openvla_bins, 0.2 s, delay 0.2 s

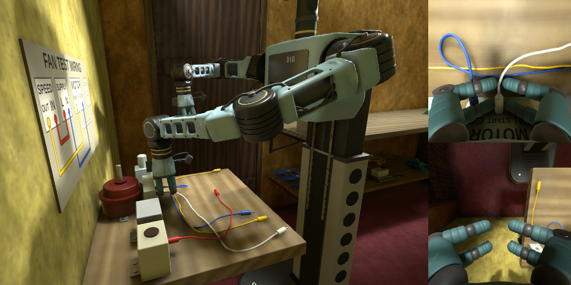R -112 -73 1008, 9 95 29, 33 25 -91, 22, tips 19 -19 109, 19 19 109, -19 19 109, -19 -19 109. L -148 169 732, 5 96 28, 30 25 -92, 6, tips 19 11 109, 19 -11 108, -19 -14 108, -19 14 108. Base. Camera 376, -2 -96 -27

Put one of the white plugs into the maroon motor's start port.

128 128 128 128 128 128 52 128 128 128 128 128 128 128 128 128 128 128 128 128 128 128 128 128 128 50 128 128 128 128 129 128 128 127 128 128 128 128 128 128 128
